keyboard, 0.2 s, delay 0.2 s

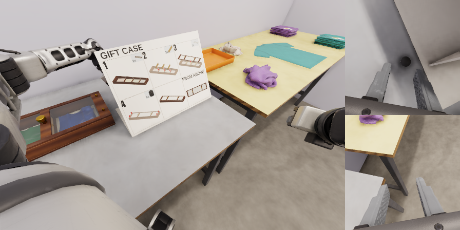R 354 277 245, 37 66 65, 87 0 -50, 42. L -213 372 544, 47 88 1, 1 1 -100, 36. Base. Head 30 45. Camera 418, 0 71 71, 100 0 0

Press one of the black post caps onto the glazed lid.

L> d2 f2 e1
